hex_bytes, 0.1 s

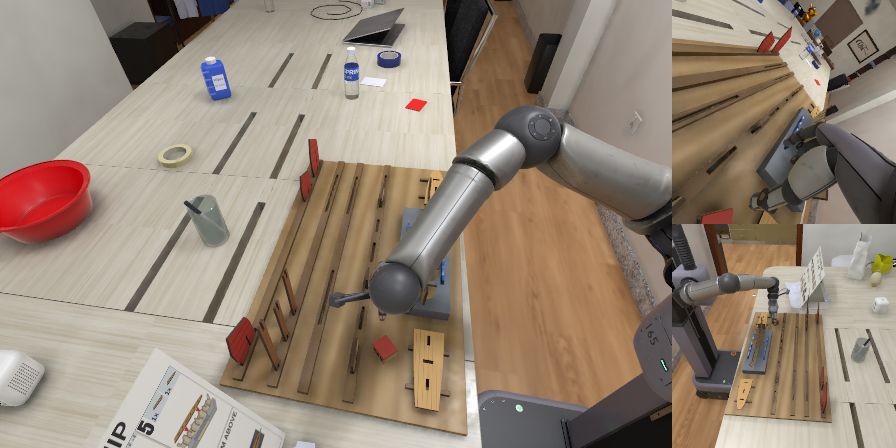R 63 598 372, 0 100 1, 17 -1 99, 49, tips 13 -3 104, 12 81 105, 5 36 62, -8 34 55. Base. Camera 711, -4 73 69, 100 5 0

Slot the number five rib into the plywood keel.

87170486A800800800652800800800800800800800800800800800800800800800
